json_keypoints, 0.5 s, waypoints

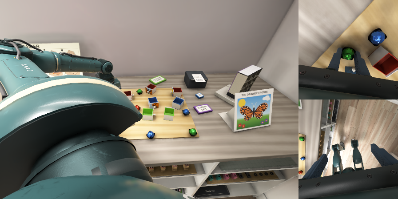R 403 -106 351, 0 0 -100, 0 -100 0, 110. L 203 634 33, 1 0 -100, 100 2 1, 32. Base. Head 57 40. Camera 76 71 506, 42 64 -65, 84 -55 0
{"right": {"points": [403.1, -106.1, 471.0, 403.2, -41.0, 351.1, 403.0, -171.0, 351.0]}, "left": {"points": [202.4, 634.0, 153.1, 229.0, 634.4, 33.3, 177.1, 633.3, 33.0]}, "base": [0.0, 0.0, 0.000], "head": [0.988, 0.705]}

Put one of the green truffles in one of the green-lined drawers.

{"left": {"points": [202.4, 634.0, 164.0, 226.3, 633.9, 44.1, 179.7, 633.8, 43.8]}, "base": [0.0, -0.1, 0.000], "head": [0.987, 0.705]}
